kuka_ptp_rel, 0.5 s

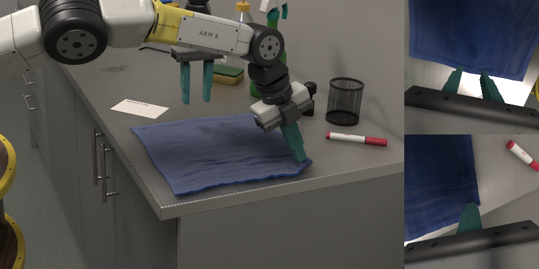R joints -1 62 21 50 -35 51 -83, 880 -47 945, 40 6 -92, 88 26 40, 0. L joints 4 39 6 80 -14 62 -67, 686 180 982, 0 0 -100, -97 -26 0, 40. Camera 552 -1176 1526, 10 90 -43, 99 -10 3

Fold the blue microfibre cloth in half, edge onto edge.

R: PTP_REL {A1 1.11, A2 -4.35, A3 1.53, A4 0.21, A5 3.95, A6 15.07, A7 -3.20}
R: GRIP(22.0)
